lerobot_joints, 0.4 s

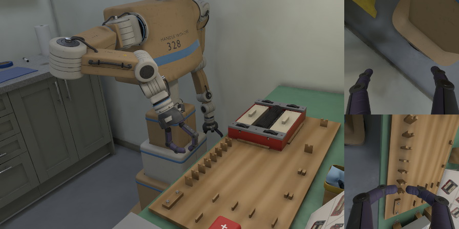R joints 98 80 -116 136 -57 -35 135, 339 -393 912, 47 -1 -88, 88 2 47, 15, tips 0 -16 130, 0 16 131. L joints -17 12 -16 39 -4 -14 60, 47 332 463, 9 0 -100, -76 -65 -7, 126, tips 0 75 146, 0 -74 147. Torso joints 529. Base. Camera 754 -1031 1409, -53 73 -43, 83 55 -9
{"right_j1.pos": 98.3, "right_j2.pos": 80.1, "right_j3.pos": -116.3, "right_j4.pos": 136.2, "right_j5.pos": -56.8, "right_j6.pos": -34.8, "right_j7.pos": 135.1, "right_grip.pos": 12, "right_thumb_x.pos": 0.0, "right_thumb_y.pos": -16.1, "right_thumb_z.pos": 130.4, "right_index_x.pos": 0.0, "right_index_y.pos": 15.8, "right_index_z.pos": 130.8, "left_j1.pos": -16.6, "left_j2.pos": 11.6, "left_j3.pos": -15.7, "left_j4.pos": 38.7, "left_j5.pos": -4.5, "left_j6.pos": -13.8, "left_j7.pos": 60.3, "left_grip.pos": 100, "left_thumb_x.pos": 0.0, "left_thumb_y.pos": 74.5, "left_thumb_z.pos": 146.0, "left_index_x.pos": 0.0, "left_index_y.pos": -74.0, "left_index_z.pos": 146.6, "t1.pos": 528.8, "forward.pos": 0.0, "left.pos": 0.0, "turn_left.pos": 0.0}

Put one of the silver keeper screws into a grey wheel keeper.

{"right_j1.pos": 82.5, "right_j2.pos": 95.7, "right_j3.pos": -129.4, "right_j4.pos": 130.8, "right_j5.pos": 6.6, "right_j6.pos": -37.6, "right_j7.pos": 122.4, "right_grip.pos": 12, "right_thumb_x.pos": 0.0, "right_thumb_y.pos": -16.1, "right_thumb_z.pos": 130.5, "right_index_x.pos": 0.0, "right_index_y.pos": 15.9, "right_index_z.pos": 130.9, "left_j1.pos": -16.6, "left_j2.pos": 11.6, "left_j3.pos": -15.7, "left_j4.pos": 38.7, "left_j5.pos": -4.5, "left_j6.pos": -13.9, "left_j7.pos": 60.3, "left_grip.pos": 100, "left_thumb_x.pos": 0.0, "left_thumb_y.pos": 74.6, "left_thumb_z.pos": 146.0, "left_index_x.pos": 0.0, "left_index_y.pos": -74.1, "left_index_z.pos": 146.5, "t1.pos": 528.8, "forward.pos": 0.0, "left.pos": 0.0, "turn_left.pos": 0.0}
